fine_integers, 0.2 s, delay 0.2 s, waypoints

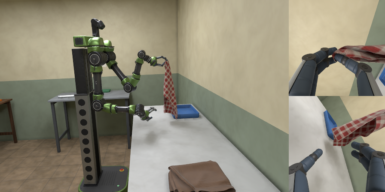R 506 -90 150, 60 79 -13, 39 -14 91, 67, tips 0 -43 146, 12 41 146, -12 42 147. L 649 72 608, 100 5 0, 0 0 -100, 0, tips 0 3 140, 12 -7 144, -12 -5 144. Base. Camera 496 -1918 709, -3 98 -21, 100 2 -4
50601,-8983,15010,11338,19424,19499,6702,0,-4276,14560,1151,4107,14647,-1151,4166,14711,64851,7246,60842,-12304,11756,-11719,0,0,264,13990,1152,-743,14429,-1151,-468,14358,0,0,0

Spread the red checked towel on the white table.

54066,-7404,14510,15464,19230,20510,6509,0,-4179,14560,1152,4055,14645,-1152,4153,14720,64862,7252,60903,-12397,11783,-11638,0,0,-1315,13078,1152,863,13598,-1151,922,13647,-42,34,8
